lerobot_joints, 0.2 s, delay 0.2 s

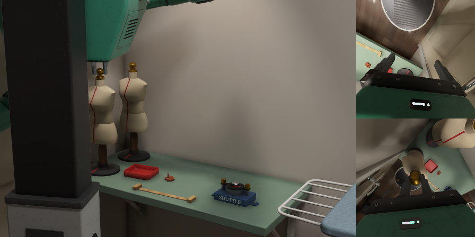R joints 86 3 -101 84 87 -78 -132, 541 102 358, -1 -1 -100, 56 -83 0, 26. L joints -17 4 -23 129 -4 -111 22, 297 136 198, 0 0 -100, 0 100 0, 110. Torso joints 899. Base. Camera -1189 -468 659, 95 16 -25, 17 -99 1
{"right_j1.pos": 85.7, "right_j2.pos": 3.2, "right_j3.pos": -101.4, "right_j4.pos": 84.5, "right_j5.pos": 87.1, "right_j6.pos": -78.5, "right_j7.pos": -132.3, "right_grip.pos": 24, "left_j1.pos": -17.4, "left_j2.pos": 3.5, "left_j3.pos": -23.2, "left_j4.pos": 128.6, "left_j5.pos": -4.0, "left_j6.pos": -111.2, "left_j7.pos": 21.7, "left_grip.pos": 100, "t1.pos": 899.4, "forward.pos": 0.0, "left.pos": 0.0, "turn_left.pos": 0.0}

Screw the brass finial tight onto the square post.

{"right_j1.pos": 85.5, "right_j2.pos": 3.3, "right_j3.pos": -100.8, "right_j4.pos": 84.7, "right_j5.pos": 86.6, "right_j6.pos": -79.1, "right_j7.pos": -92.5, "right_grip.pos": 0, "left_j1.pos": -17.3, "left_j2.pos": 3.5, "left_j3.pos": -23.2, "left_j4.pos": 128.9, "left_j5.pos": -4.0, "left_j6.pos": -111.6, "left_j7.pos": 21.7, "left_grip.pos": 100, "t1.pos": 897.3, "forward.pos": 0.0, "left.pos": 0.0, "turn_left.pos": 0.0}
